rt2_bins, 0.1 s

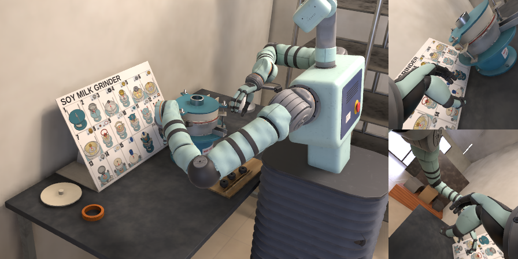R 283 116 319, 2 53 -85, 14 84 53, 44, tips 13 11 104, 20 67 105, 5 68 105. L 513 229 195, 13 -12 -98, -69 70 -18, 44, tips 13 -11 105, 20 -67 105, 6 -68 105. Base. Camera -315 1410 978, 45 -76 -46, -85 -53 5

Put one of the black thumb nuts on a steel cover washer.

0 132 124 111 114 123 133 117 128 128 128 128 128 128 128 128 128 128 128 128 128 128 128 116 128 128 128 128 128 128 128 128 128 128 128 128
